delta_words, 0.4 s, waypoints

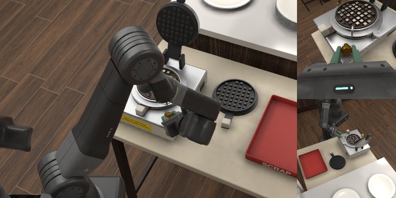R -41 1183 858, -39 61 68, 87 1 50, 29. Base. Camera 2047, -7 78 62, 100 9 0

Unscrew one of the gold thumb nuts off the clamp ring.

R left 2 up 8 tipnear 18 tipright 10 close 10 B500500500
